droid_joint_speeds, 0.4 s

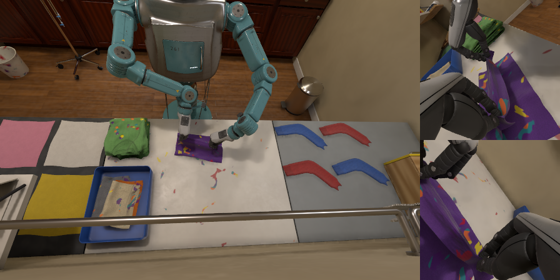R joints 97 2 -116 88 50 -78 100, 526 -3 72, 4 -19 -98, 100 -5 5, 0, tips 16 38 125, 21 51 125, 5 47 125. L joints 67 32 -62 67 95 -70 -62, 559 166 62, 0 0 -100, -10 99 0, 0, tips 14 -46 121, 22 -53 125, 2 -51 124. Torso joints 298. Base. Camera 957 47 905, -45 9 -89, 3 100 9

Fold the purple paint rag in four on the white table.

[0.12, -0.01, 0.04, -0.22, 0.19, 0.12, -0.31, 1.00, 0.000, 0.000, 0.000, 0.000, 0.000, 0.000, 0.000, 0.000, 0.000, 0.12, -0.08, 0.03, -0.17, 0.00, -0.05, 0.04, 1.00, 0.000, 0.000, 0.000, 0.000, 0.000, 0.000, 0.000, 0.000, 0.000, 0.000, 0.000, 0.000, 0.000]
